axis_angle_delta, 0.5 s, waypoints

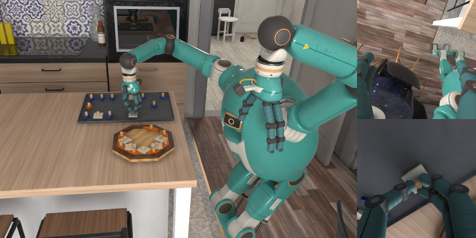R 495 -315 35, -3 4 -100, -69 72 5, 4, tips 0 -11 146, 12 12 147, -12 8 147. L 336 425 321, 0 0 -100, 0 -100 0, 126, tips 0 75 145, 12 -74 147, -12 -74 147. Base. Camera 752 968 702, -31 -82 -48, -94 34 3

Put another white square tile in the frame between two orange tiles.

right position: -0.4 1.7 4.6; rotation: 0.25 -0.67 0.70 0.3; gripper: 0.0; thumb: 0.0 0.4 -0.1; index: 0.0 -0.3 -0.1; middle: 0.0 -0.3 -0.1
left position: 0.0 0.0 0.0
base: 0.0 0.0 0.0
